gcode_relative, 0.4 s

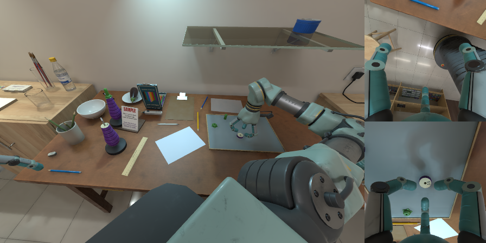R 236 -588 42, 0 0 -100, -24 97 0, 39, tips 0 -28 132, 24 14 133, -24 13 133. L 479 199 211, 0 0 -100, 0 -100 0, 142, tips 0 82 147, 71 -41 147, -71 -41 147. Base. Head -41 43. Camera 86 -56 548, 55 -48 -68, -66 -75 0

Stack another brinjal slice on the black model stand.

T1 G91 G1 X0.1 Y0.2 Z-2.7 A0.0 B0.0 C0.0 S39.1
